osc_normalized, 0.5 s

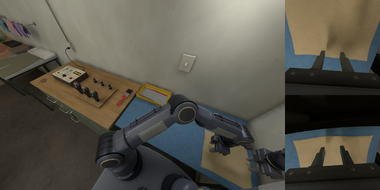R 369 -471 886, 0 0 -100, -100 -1 0, 40. L 369 -277 886, 0 0 -100, -100 -1 0, 40. Base. Camera 42 34 1539, 58 31 -75, 47 -88 0

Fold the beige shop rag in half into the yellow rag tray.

[-0.005, 0.006, -0.057, 0.000, 0.000, 0.000, 0.27, -0.002, 0.006, -0.067, 0.001, 0.002, -0.014, 0.27, 0.000, 0.000, 0.000]
